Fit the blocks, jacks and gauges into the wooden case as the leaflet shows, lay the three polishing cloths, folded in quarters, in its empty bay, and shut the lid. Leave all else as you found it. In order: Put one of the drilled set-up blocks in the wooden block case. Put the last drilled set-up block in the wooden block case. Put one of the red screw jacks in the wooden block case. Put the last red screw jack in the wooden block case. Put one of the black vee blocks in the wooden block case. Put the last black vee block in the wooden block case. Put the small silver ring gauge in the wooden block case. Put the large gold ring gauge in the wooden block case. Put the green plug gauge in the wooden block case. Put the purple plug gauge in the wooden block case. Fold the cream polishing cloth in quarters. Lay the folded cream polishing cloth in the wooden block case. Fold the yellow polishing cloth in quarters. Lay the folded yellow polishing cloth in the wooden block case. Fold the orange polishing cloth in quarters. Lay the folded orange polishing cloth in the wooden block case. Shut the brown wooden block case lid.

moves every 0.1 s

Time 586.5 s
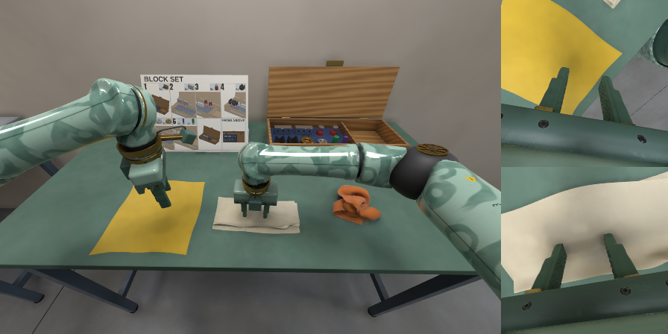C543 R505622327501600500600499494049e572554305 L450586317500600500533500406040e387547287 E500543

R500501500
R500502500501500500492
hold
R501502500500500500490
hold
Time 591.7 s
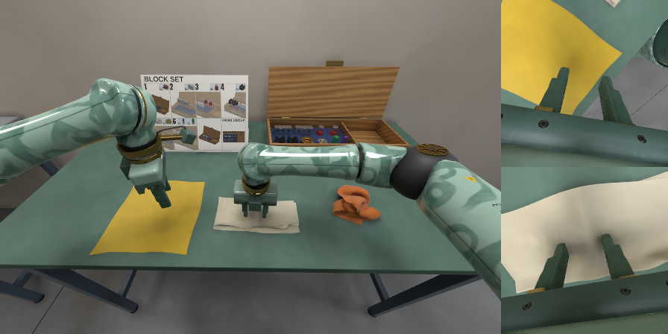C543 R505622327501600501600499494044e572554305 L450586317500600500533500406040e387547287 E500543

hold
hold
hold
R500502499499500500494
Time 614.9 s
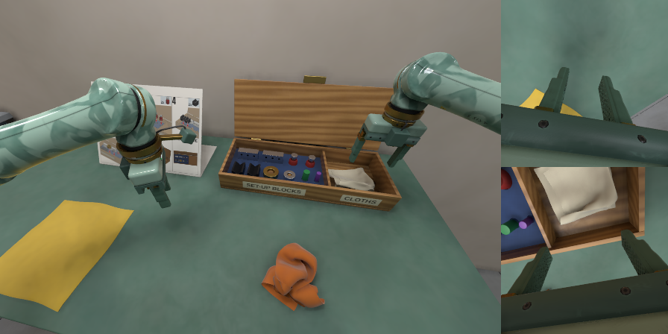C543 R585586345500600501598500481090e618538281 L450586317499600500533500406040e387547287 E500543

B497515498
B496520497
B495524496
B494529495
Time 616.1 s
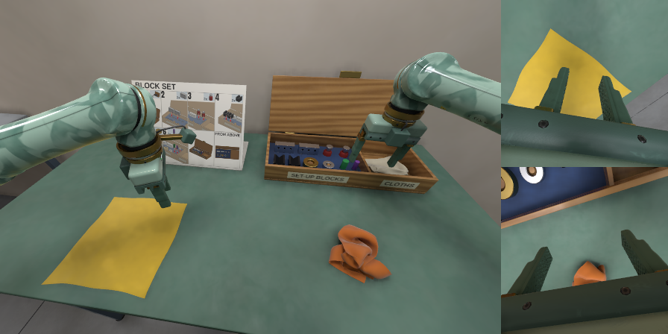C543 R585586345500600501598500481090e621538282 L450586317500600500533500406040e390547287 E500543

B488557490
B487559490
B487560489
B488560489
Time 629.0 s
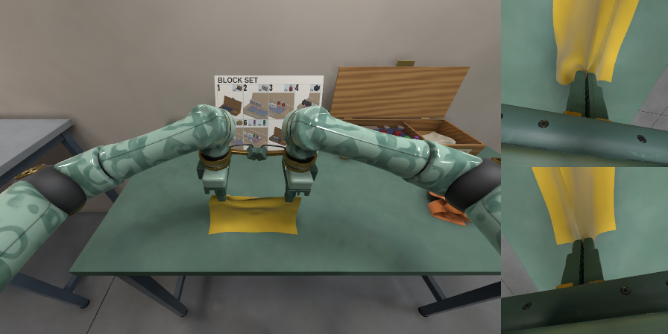C543 R527601327500600500500500600002e593555299 L481599328500600500500500400002e416560301 E500543

R501483503 L500483503
R500482506 L500482507
R500483507 L500483508
R500482507 L500483508
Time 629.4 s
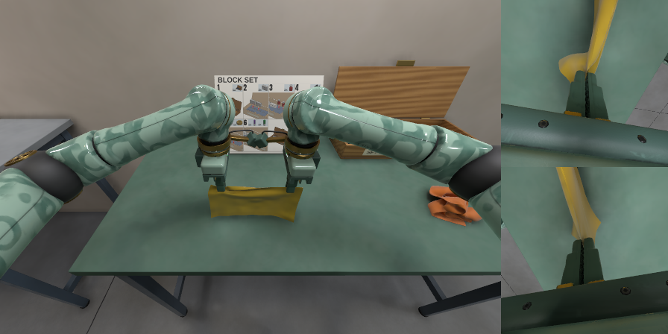C543 R527594329500600500500500600002e592550300 L481591331500600500500500400002e417554302 E500543

R500482507 L500482508
R500482507 L500482507
R500483507 L500482507
R501484507 L500484507
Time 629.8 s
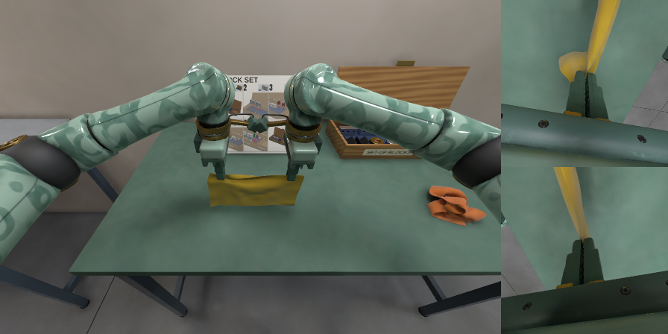C543 R527586333500600500500500600002e591544301 L481584334500600500500500400002e418548304 E500543

R501490504 L500490504
L500496501
R500499500
hold
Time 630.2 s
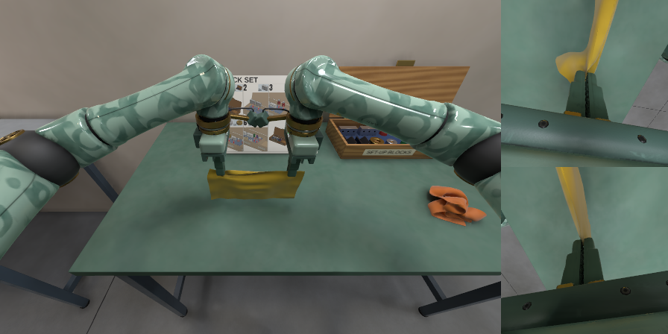C543 R527584334500600500500500600002e590542301 L481582335500600500500500400002e419546304 E500543

hold
hold
hold
hold
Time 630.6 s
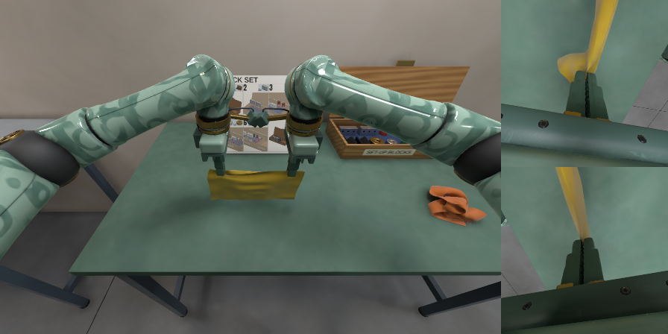C543 R527584334500600500500500600002e590542301 L481582335500600500500500400002e419546304 E500543

hold
hold
hold
hold
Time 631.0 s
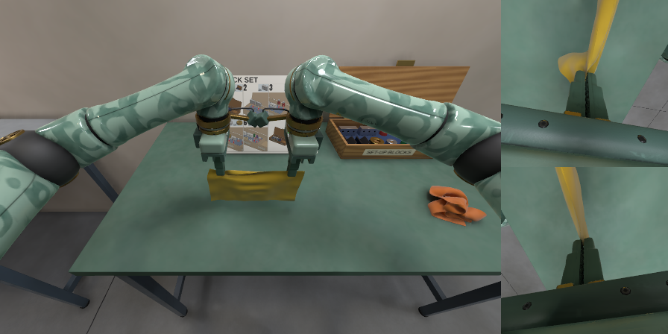C543 R527584334500600500500500600002e590542301 L481582335500600500500500400002e419546304 E500543

hold
hold
hold
hold
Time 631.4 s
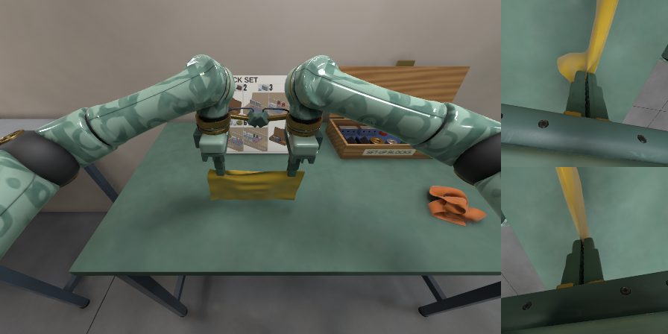C543 R527584334500600500500500600002e590542301 L481582335500600500500500400002e419546304 E500543

hold
hold
R500501510 L499501510
R500502521 L499502521e511507502
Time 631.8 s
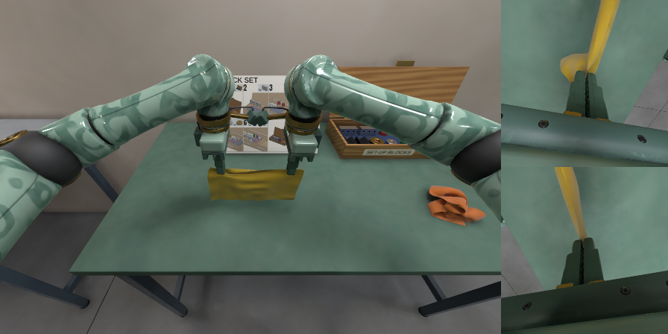C543 R527585337500600500500500600002e589543302 L481583338500600499500499400002e419546304 E500543

R500503526 L499503526
R500503526 L499503526
R500502526 L500502525
R500501526 L500503525
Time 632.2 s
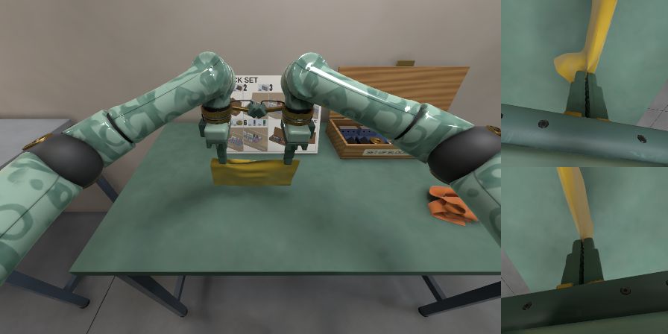C543 R527586348500600499500501600002e583544304 L481584349500600499500499400002e426548306 E500543

R500502527e481506505 L499503526
R500504524 L499504523502499500500
R500509511503500500500 L499509511504499500500
R500513498506500500500 L500514497506500500500
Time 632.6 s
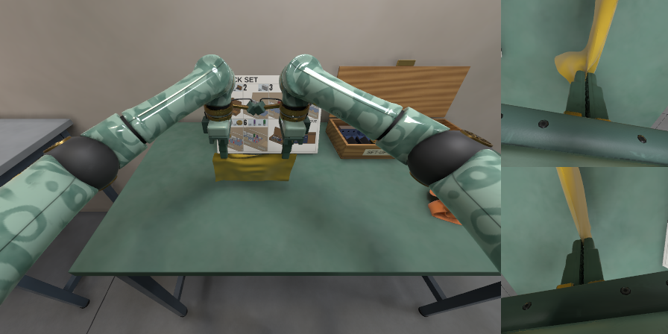C543 R527589355500600502500498600002e577547305 L480587356500600503501503400002e432550306 E500543

R500516492507500500500 L500516491506501500500
R500516491506500500500 L499516490506500500500
R501514489506500500500 L499515489506500500500
R501511486507500500500 L500512487506500500500e487517493
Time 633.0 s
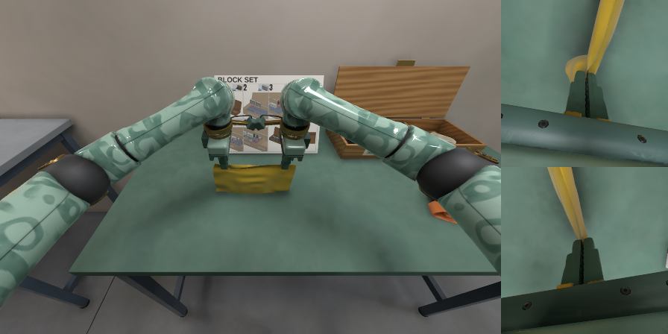C543 R527596351500599512499488599002e583553302 L480594352500599512501512401002e425557304 E500543

R500509485507500500500 L500509485507500500500
R500510485506500500500 L500509485507500501500
R501510486507500499500 L499510485506500501500
R501510486507500499500 L500510486506500500500
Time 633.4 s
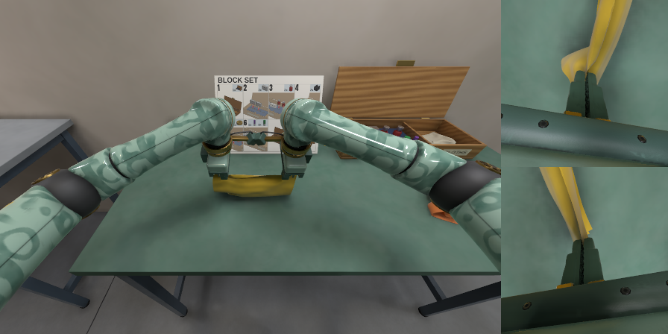C543 R527600345500597523499477597002e589558300 L480598346500598522501522402002e420563301 E500543

R501510485507500500500 L500510486507500500500
R500510485506500500500 L499510485507500500500
R500509486506500500500 L499509485507500500500
R500510486507500500500 L499509486507500500500
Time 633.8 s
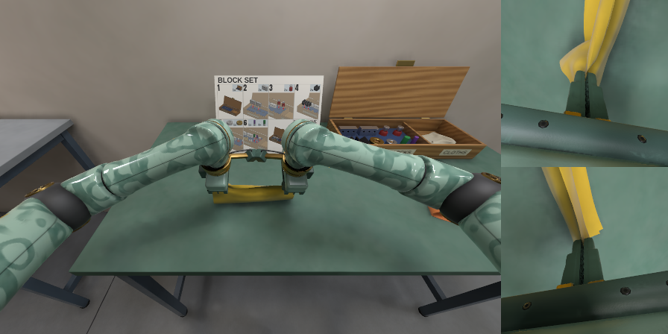C543 R527605339500595532499468595002e593562297 L480603340501594533501533406002e415569298 E500543

R501510486507500500500 L500510486506500501500
R501510485506501500500 L500511485506500501500
R501511486506501500500 L500511485507500500500
R500511486507500499500 L499511485507500500500e495515490
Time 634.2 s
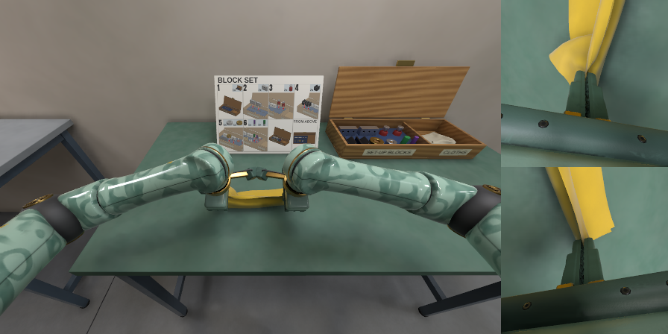C543 R527610332500591541500459591002e596566293 L480607333500591542501542409002e412573294 E500543

R500511485507500499500 L499510486506500500500
R501511485506500500500 L500510486506500500500
R501511485506500500500e503515491 L500511485507500501500
R500510486507500500500 L499511485507500501500
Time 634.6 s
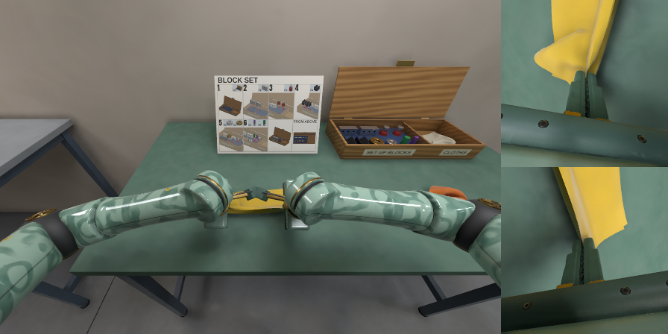C543 R527614326500587550499450587002e598571290 L480612327500586550501550414002e411579290 E500543

R500510486507500500500 L499511485506500500500
R500510486506500499500 L499509486506500500500
R501508486505500499500 L500507486505500501500
R501504487503501500500 L500504488504500501500
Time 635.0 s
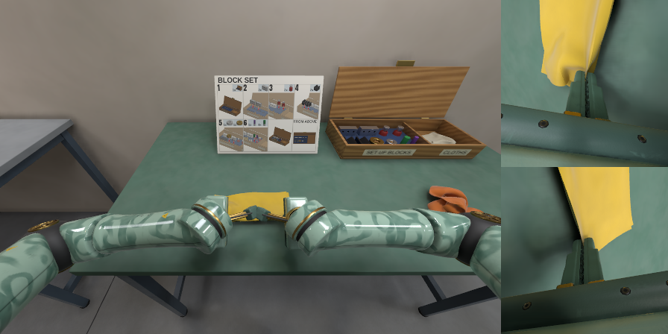C543 R527618320500582557499443582002e599577287 L480616321500582557501557418002e410583287 E500543

R501502488502501500500 L500502489503500500500
R500502490502500500500 L499502489
R500501493 L499501493
hold
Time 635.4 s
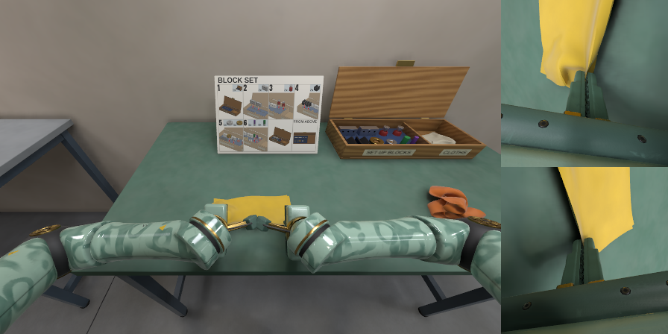C543 R527619317500581559499441581002e599579286 L480617318501581559501559419002e409585285 E500543

hold
hold
R500498499501500499510 L499498499501500500510
R501497499501500499518 L499497498501500500518
R500497498 L500497498
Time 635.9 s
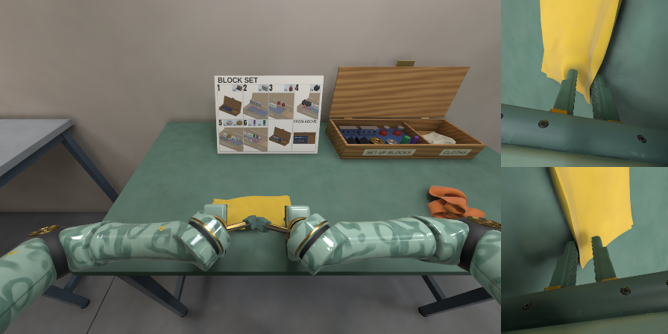C543 R527618316500581559499441581020e599579286 L480616318501581559501559419020e409585285 E500543

R500497497 L501496497
R500495494 L501494494
R500493491500500500503 L500493491500500500503
R500492488 L500492489
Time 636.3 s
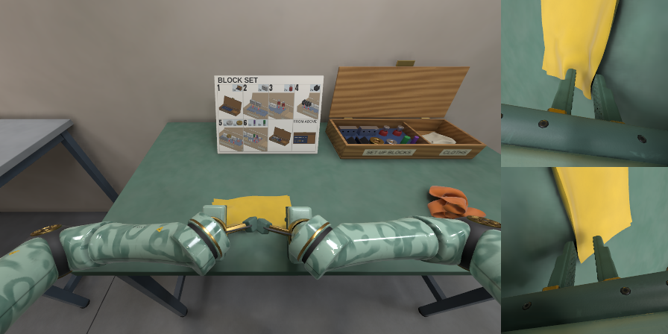C543 R527616314500581559499441581023e599578286 L480614315501581559501559419023e410585285 E500543

R500492488 L500492488
R500492488 L501491488
R500492490499501500506 L500491490499499500506e503491509
R500490498495505502500 L496490498495498500500e498478515
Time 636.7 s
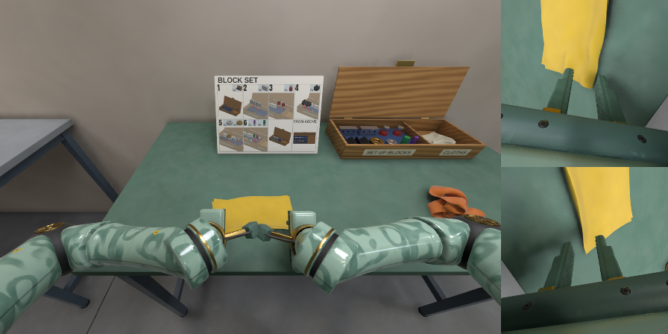C543 R527613309500581559499441581029e597578287 L480610310501581559501559419029e411584287 E500543

R500487507490509504506 L492487506490497500506e492469516
R500485511488510505500 L491485510488497499500e491471512
R501485511487511506505 L492484510487497498505
R501485511488511506500 L492485509487497498500
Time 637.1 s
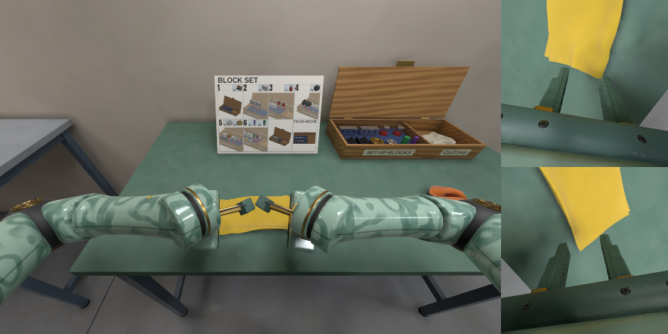C543 R527607313502589545516456588040e597571291 L477604314500589545505545411040e407572293 E500543

R500485511488511505500 L491485509488497499500
R498487507490513505500 L489487507490497499500
R496490505493515504500 L488490504492497499500
R495492503494516503500 L487492502493496499500
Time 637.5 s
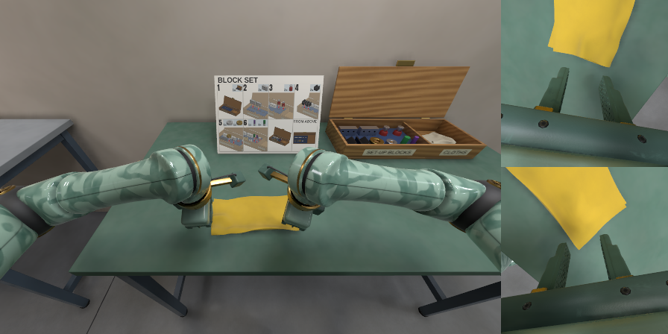C543 R527602317502595531536470588040e596563295 L472599316500595531510530405040e403565293 E500543

R496493503494516503503 L487493502494496499500
R496493504494516503500 L486493503494497500500
R495492504494516503500e492488507 L487492502494497500503
R495492503494516503500e493490506 L487492502493496500500
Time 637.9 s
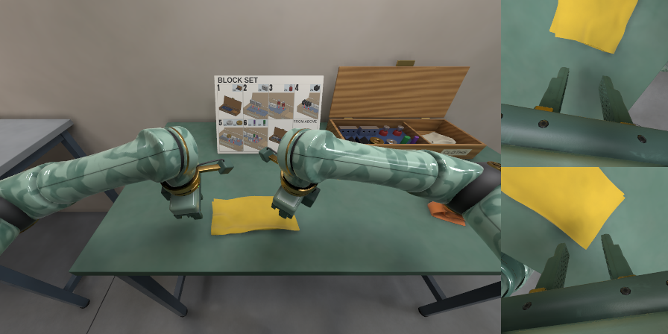C543 R525599319505598521558480579043e592556298 L467596318499598522515522404042e399561292 E500543

R495492503494516503500e494490505 L487493502493496499500
R495493503494516503500 L487493502493497499500
R495493503494517503500 L486492502494497500500
R495492503494517503503 L487492502494497500500
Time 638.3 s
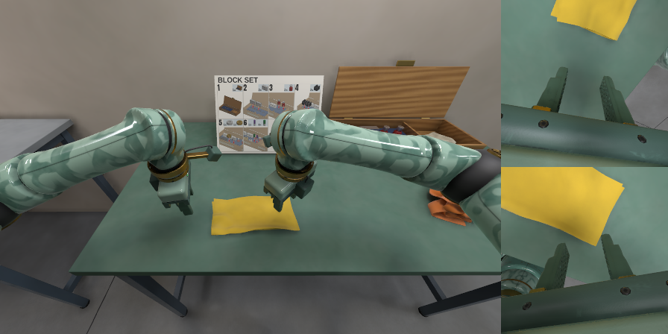C543 R522596320505599511577489563043e590551301 L461593319499599511520511403043e395557291 E500543

R495492504494516504500 L487493502493497500500
R494492504494515504500 L487492502493497499500
R495493503494514503500 L488493502494497499500
R497495502496509502500 L493495501497498500500
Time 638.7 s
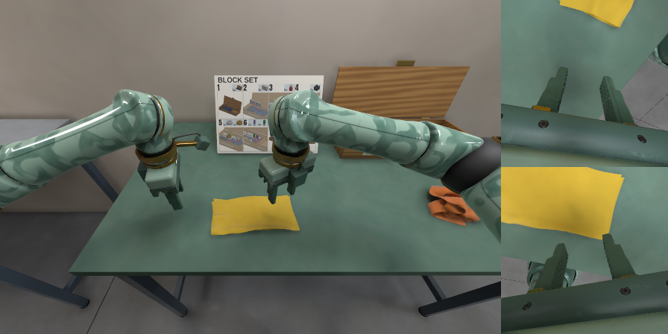C543 R520592322501600502590498544046e588547302 L455590320500600501525501403043e392553290 E500543

Le500501500
R500499499500501500500 L500499499
hold
hold
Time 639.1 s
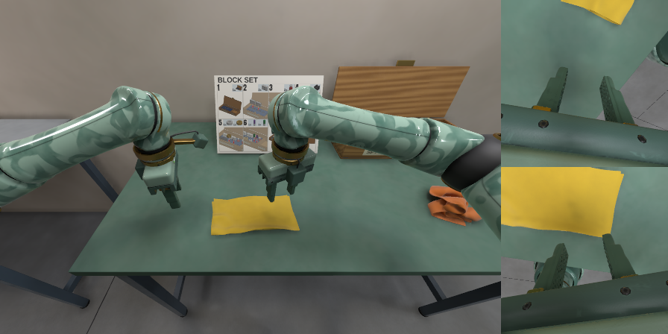C543 R520592322501600500591499541046e588546302 L455589320500600501525501403043e392553290 E500543

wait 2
R501500499
L501500500
R501500499
hold
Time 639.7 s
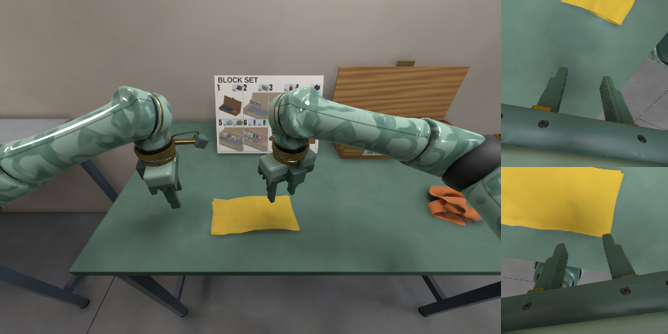C543 R520592322501600500591499541046e588546302 L455589320499600501525501403043e392553290 E500543

hold
hold
R489512504500507500500e489511503
R478525509500513501500
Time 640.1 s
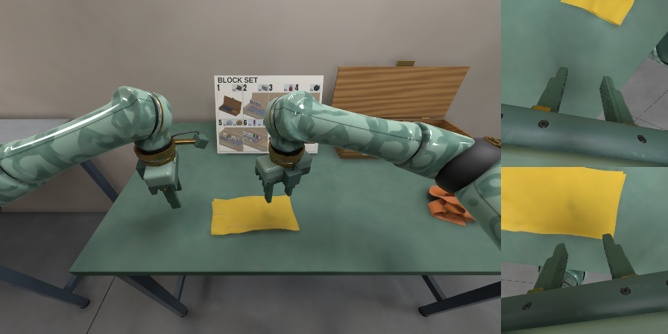C543 R517596323501600500594499535046e586548302 L455589320499600501525501403043e392553290 E500543

R472530511500516501500
R473529511500516500500
R473529511501517501500
R475529510501516501500
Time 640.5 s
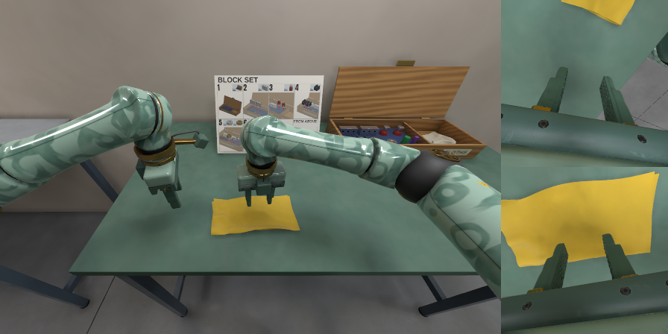C543 R506609328500600500599500511046e575556304 L455589320499600501525501403043e393553290 E500543

R484525506501509501500
R494520502501503501500
R499517500
R500515500e499514496
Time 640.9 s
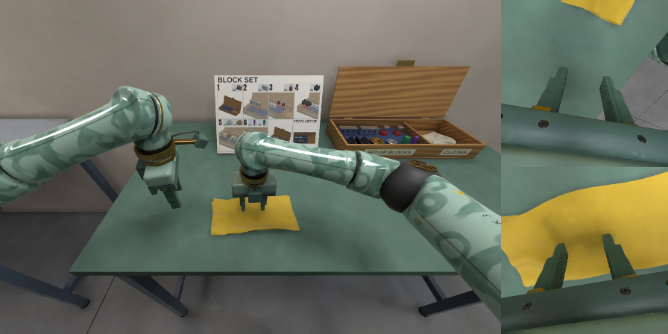C543 R503617329500600500600500506046e570561304 L455589320499600501525501403043e392553290 E500543

R500510500500500500500
hold
hold
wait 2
R500501500
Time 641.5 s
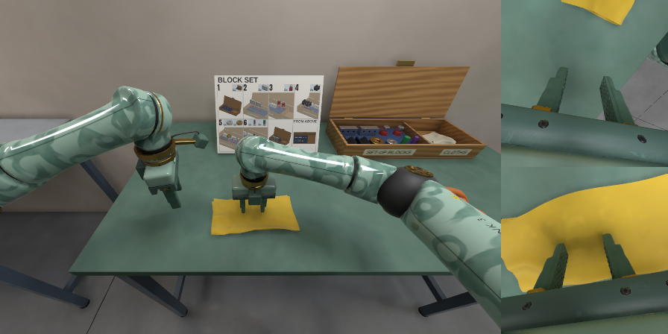C543 R503619329500600500600500506046e570564303 L455589320499600501525501403043e393553290 E500543

R500503500
R500504499
R500504499
R500504499
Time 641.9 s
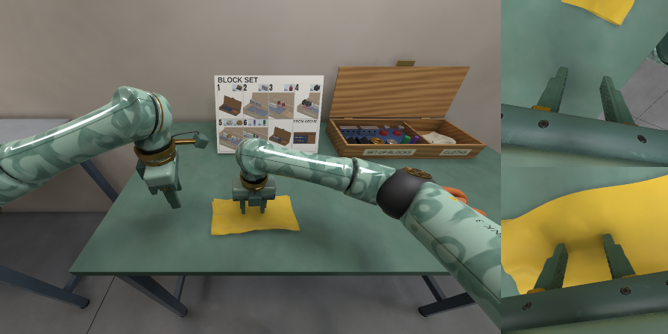C543 R503621329500600500600500506046e570565303 L455589320499600501525501403043e393553290 E500543

R500504499
hold
hold
hold
R500501500500500500494
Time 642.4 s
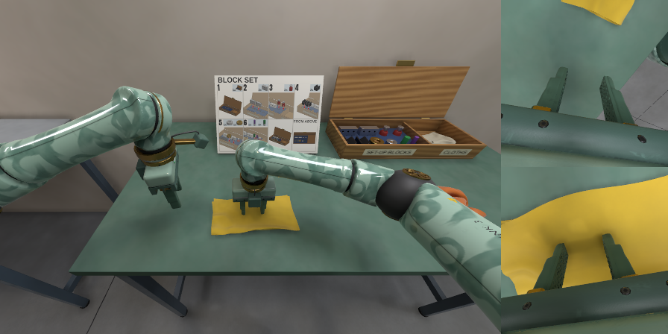C543 R503622329500600500600500506046e570565302 L455589320499600501525501403043e393553290 E500543

hold
hold
hold
R500501499500501501496
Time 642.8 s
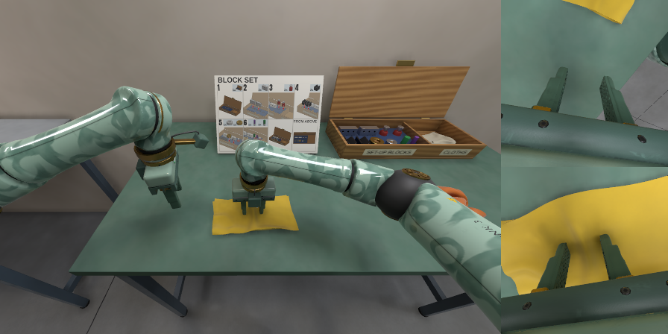C543 R503622329500600500600500506040e570565303 L455589320499600501525501403043e392553290 E500543

hold
R500501500500500500500
hold
R500501499500500500495
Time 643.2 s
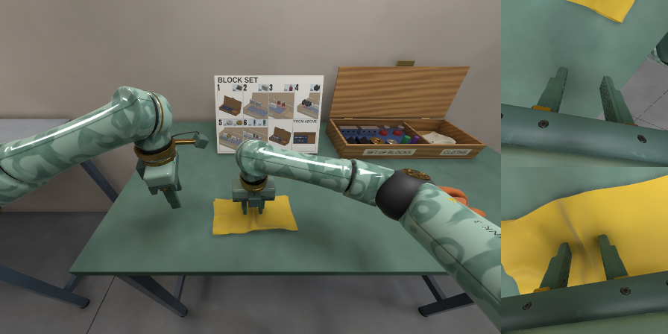C543 R503622329500600500600500506036e570565303 L455589320499600501525501403043e393553290 E500543

hold
hold
hold
R501501500500500500495
hold
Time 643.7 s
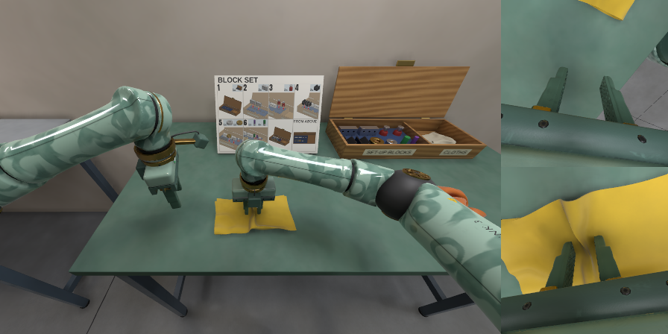C543 R503622329500600500600500506026e570565302 L455589320499600501525501403043e393553290 E500543

hold
hold
R500501499500500500496
hold
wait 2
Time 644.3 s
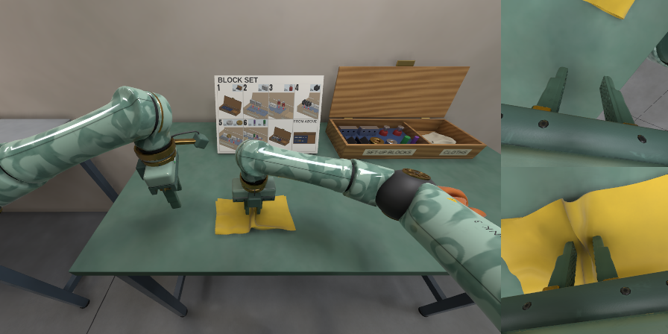C543 R503622329500600500600500506022e570565302 L455589320499600501525501403043e392553290 E500543

R500501500500500501495
hold
hold
hold
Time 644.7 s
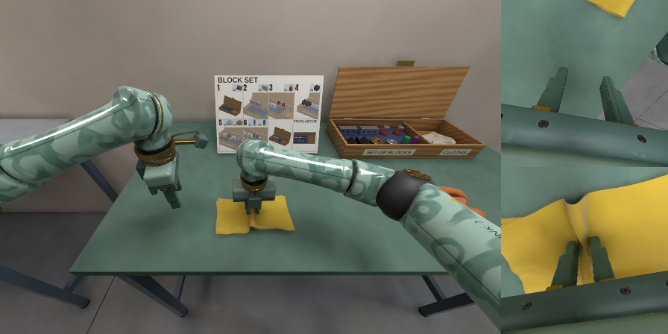C543 R503622329499600501600500506017e570566302 L455589320499600501525501403043e392553290 E500543

R501502499500500500495
hold
hold
hold
R500501500499500499495
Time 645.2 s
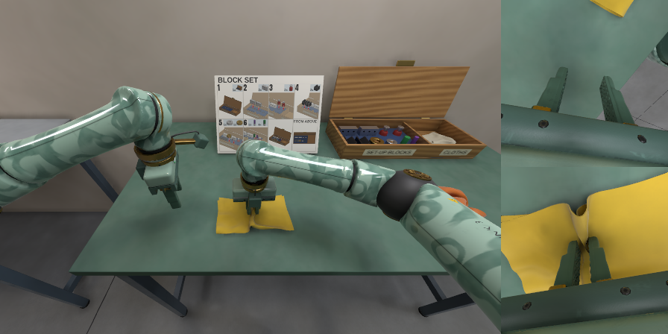C543 R503622329499600501600501506013e570566302 L455589320500600501525501403043e393553290 E500543

hold
R500502500
hold
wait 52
R501497499500501500500
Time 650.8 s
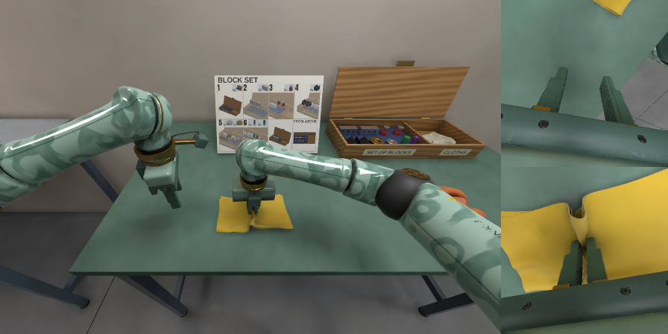C543 R503621329500600500600500506007e570565303 L455589320499600501525501403043e393553290 E500543

R501492499
R501490499500500500495
R500488499
R500488499
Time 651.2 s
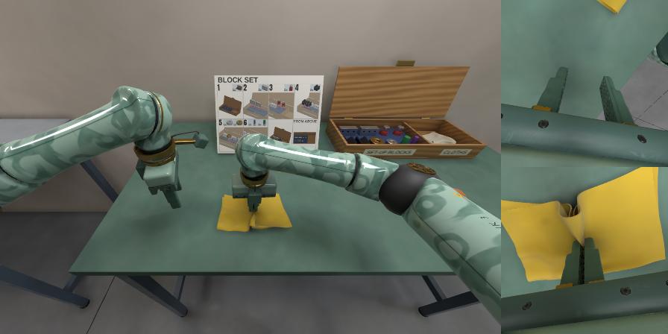C543 R503617329500600500600500506003e570563303 L455589320499600501525501403043e392553290 E500543

R501488499
R501485500
R500481499
R500479499
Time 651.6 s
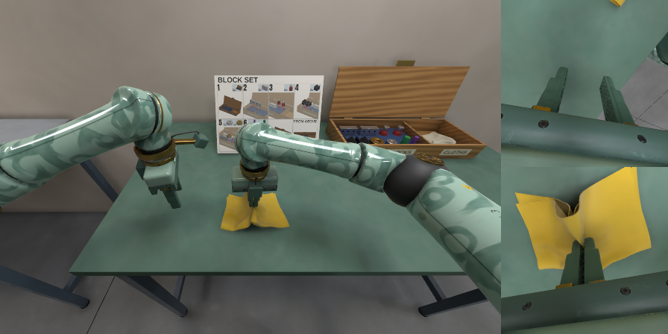C543 R503610329500600500600500506003e571558304 L455589320499600501525501403043e392553290 E500543

R500479499
R500480499
R500480499e501490501
R501480500
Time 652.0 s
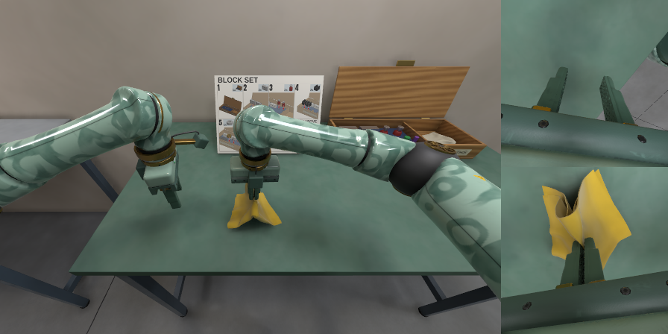C543 R503602329500600500600500506003e571552305 L455589320499600501525501403043e393553290 E500543

R501479500500501500500
R502477499500504500500
R504475499500506500500
R505474499500507500500
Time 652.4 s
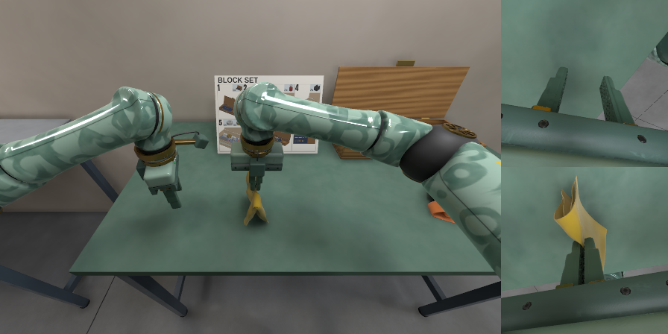C543 R505591329500600500600500499003e572545306 L455590320500600501525501403043e393554290 E500543

R505474499499508500500
R505475498499508500500
R505474499500508500500
R505474499500508500500e503481498
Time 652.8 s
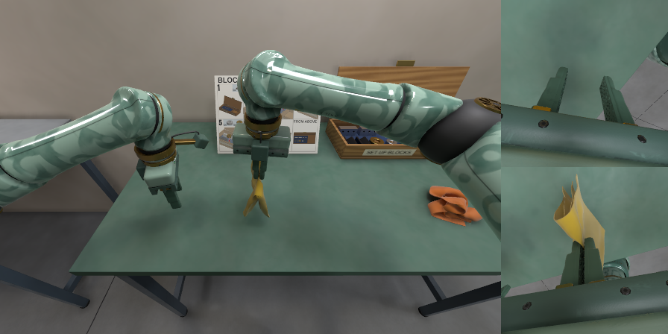C543 R507580329500600500599500487003e574535306 L455590320500600501525501403043e393554290 E500543

R505475499500508500500e503483498
R503485499
hold
R500499500
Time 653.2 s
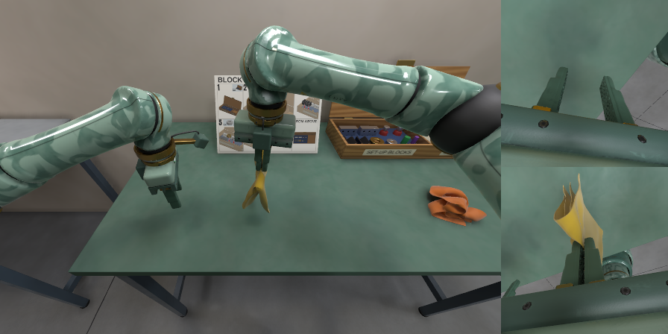C543 R508575329500600500598500482003e575530305 L455589320499600501525501403043e393553290 E500543

hold
hold
hold
hold
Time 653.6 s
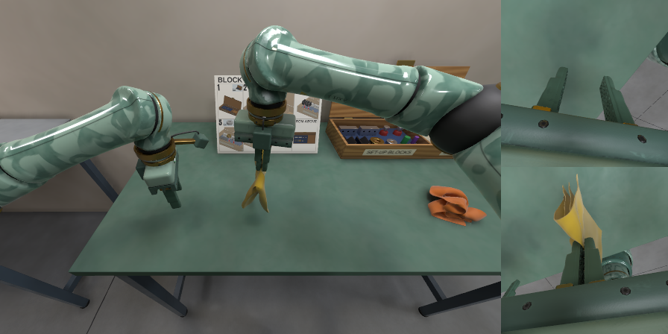C543 R508575329500600500598500482003e575530305 L455589320499600501525501403043e392553290 E500543

hold
hold
R500500499500501500500
hold
